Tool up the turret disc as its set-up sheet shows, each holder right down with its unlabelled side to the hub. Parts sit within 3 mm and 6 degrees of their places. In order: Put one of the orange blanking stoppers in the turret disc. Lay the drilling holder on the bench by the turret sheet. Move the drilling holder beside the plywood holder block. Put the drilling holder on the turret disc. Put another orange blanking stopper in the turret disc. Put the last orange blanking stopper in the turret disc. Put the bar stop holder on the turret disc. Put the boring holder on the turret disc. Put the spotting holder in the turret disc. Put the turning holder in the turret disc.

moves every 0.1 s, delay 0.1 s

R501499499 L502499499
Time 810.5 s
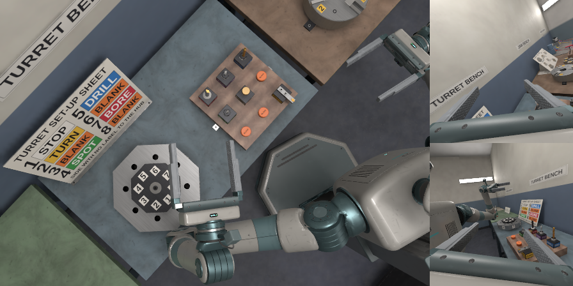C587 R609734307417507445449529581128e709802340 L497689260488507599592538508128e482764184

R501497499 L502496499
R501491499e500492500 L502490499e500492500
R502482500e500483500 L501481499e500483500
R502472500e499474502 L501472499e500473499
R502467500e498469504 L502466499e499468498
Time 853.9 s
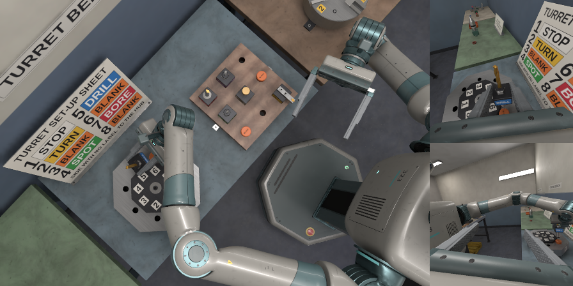C587 R572713272455507411416529545128e641780350 L441763245442566452436501577047e494696195

L480501492490488512500
L486508494492491509500
L492512495494494506500
L497512497
L499509498
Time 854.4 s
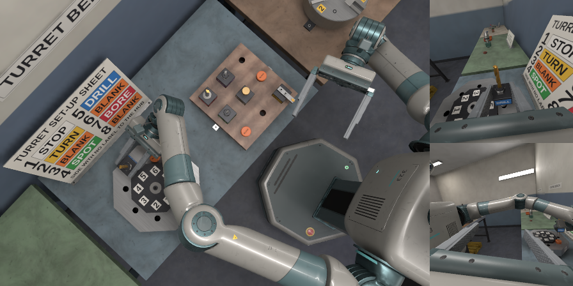C587 R571713272455507411416530545128e641781350 L433766243442551436426500567047e498703208

L500504499
hold
hold
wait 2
L502501498
L502506497
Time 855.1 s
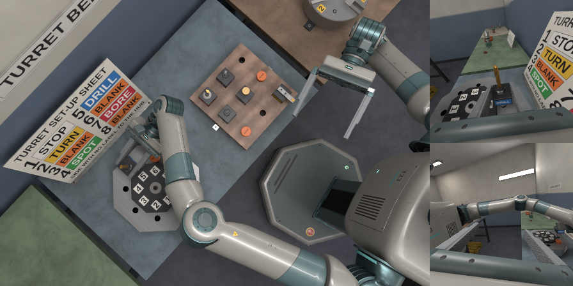C587 R572713272455507411416529545128e641781350 L433768243442550436426500567047e498705210

L502511497
L501515498
L501519499
L502524499
L502523499
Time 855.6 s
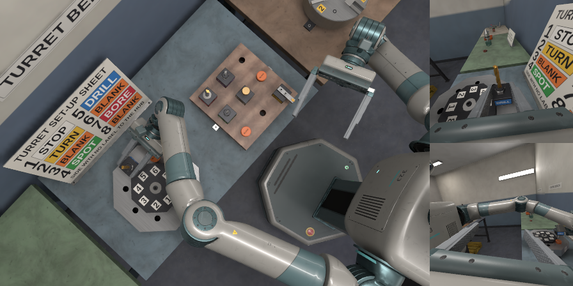C587 R572713272455507411416529545128e641781350 L433773242442551436426500567047e498709210

L502518499
L502510499
L502504499
hold
L501501499
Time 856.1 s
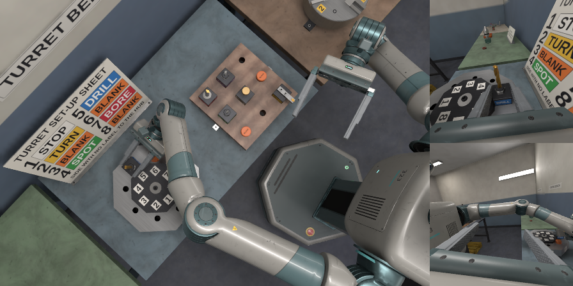C587 R572713272455507411416529545128e641781350 L433780242442550436426500567047e499713211

hold
hold
L501501498500500500513
hold
L501500498
L501497499
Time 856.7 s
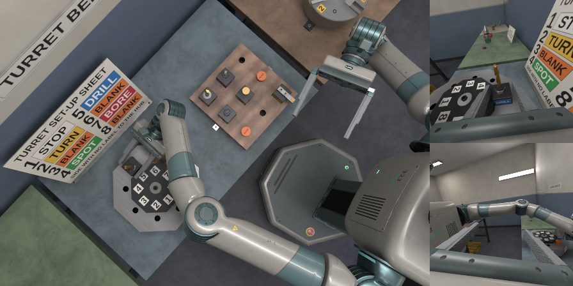C587 R572713272455507411416529545128e641781350 L433781242442550436426500567060e499714211

L501491499
L502484499
L505475500501502500500
L510468502501505499500
L520470505501510499500
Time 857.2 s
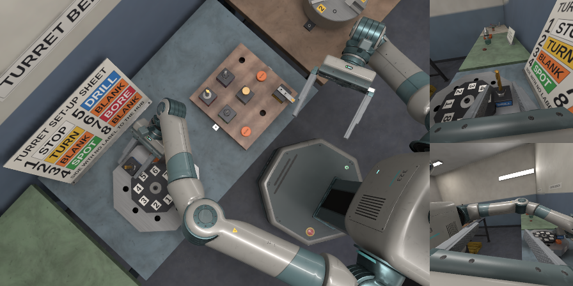C587 R572713272455507411416529545128e641781350 L434776243441551437426500568060e499711210

L530476509501514498500
L540486513502519498500
L546493516502522497500
L550499517502524497500e496483484
L553503518502524496500e497487487
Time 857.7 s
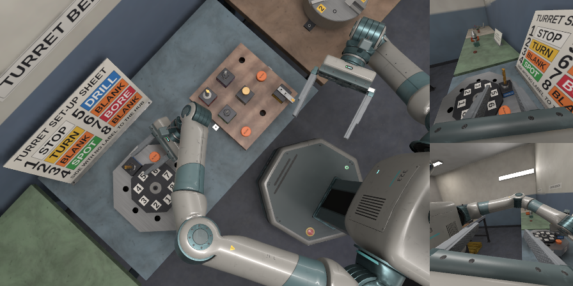C587 R572713272455507411416529545128e641781350 L447769248430553453444500583060e496701201

L553505518502524496500
L554506518501525496500
L554507518501525496500
L555507519501525496491
L555506519501525496500
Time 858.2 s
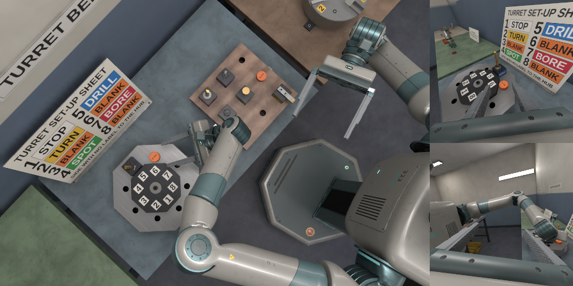C587 R572713272455507411416529545128e641781350 L468771256421558480476500597055e495697197

L556506519500525496500e502496505
L556505519500525496500e502495506
L556506518500525496500e503496508
L556506518499525496500
L557506518499525496500
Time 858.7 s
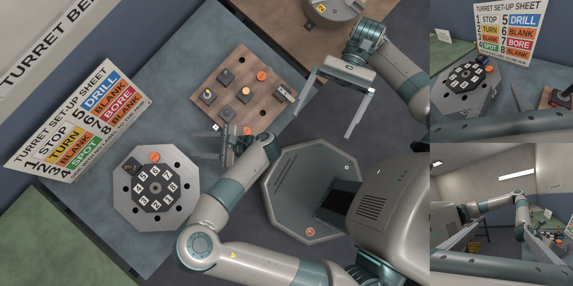C587 R572713272455507411416529545128e641780350 L490773264422561509510499599051e495695198

L557506518499525496500
L558506518499525496500e504500513
L558507518499525496500e505500515
L557508517498525496500e507500517
L555511515498523497500e506504518
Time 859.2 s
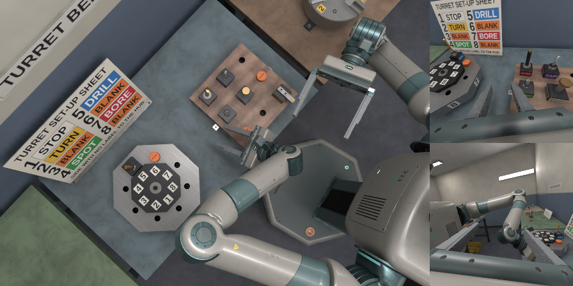C587 R572713272455507411416529545128e641781350 L512776272432566533544500590051e497695203

L550514514498521497500
L540516511499517497500
L529517508499513498500
L518514504
L510510501500504499500
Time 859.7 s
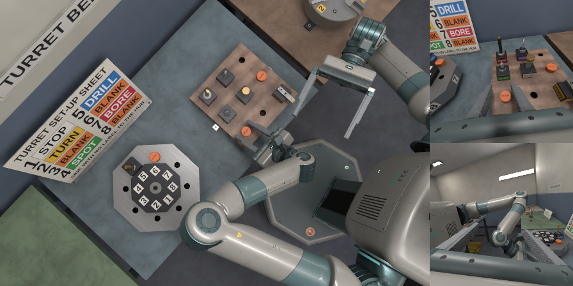C587 R572713272455507411416529545128e641781350 L529782278445569547565500576051e499698210

L505505500
L502502499500501500500
L501500499
hold
hold
L500505499
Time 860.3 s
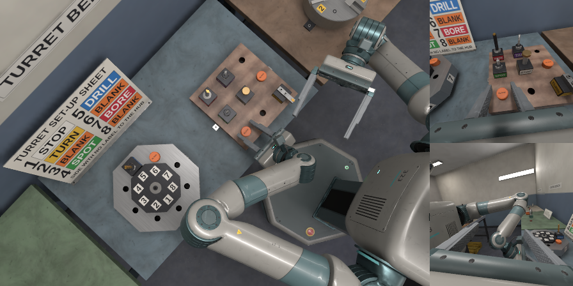C587 R572713272455507411416529545128e641781350 L531784278446569548567500574051e499701211

L500511499e500508501
L500516498e500510502
L500517498e500511502
L500513498e499510500
L501510499
